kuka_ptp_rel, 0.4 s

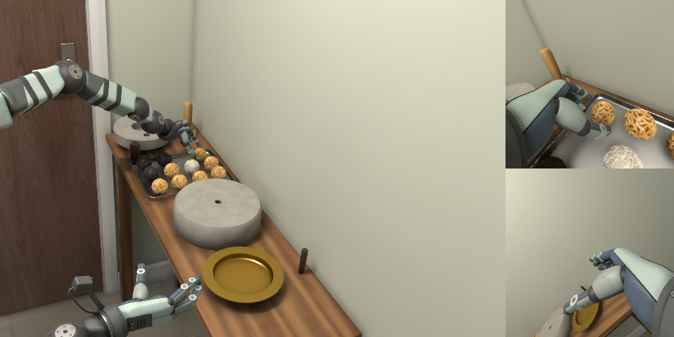R joints 141 59 -4 121 -53 6 3, 515 -216 291, 32 95 5, 95 -31 -3, 81, tips 13 -10 103, 18 89 104, 3 90 105, -11 90 102. L joints 101 59 31 58 15 12 16, 587 636 49, 61 -10 -79, -17 -99 -1, 40, tips 13 -3 105, 13 -75 105, 5 -37 62, -8 -34 56. Torso joints 675. Base. Camera 520 -959 974, 14 84 -52, 99 -10 9

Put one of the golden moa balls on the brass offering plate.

R: PTP_REL {A1 0.08, A2 0.04, A3 -0.08, A4 0.07, A5 -0.01, A6 -0.02, A7 -0.06}
L: PTP_REL {A1 -4.43, A2 -2.83, A3 1.06, A4 -4.61, A5 -1.10, A6 -1.65, A7 2.17}
L: GRIP(32.1)
L: SET_thumb({thumb_x 0.0, thumb_y -1.9, thumb_z 0.0})
L: SET_index({index_x 0.0, index_y 4.1, index_z 0.0})
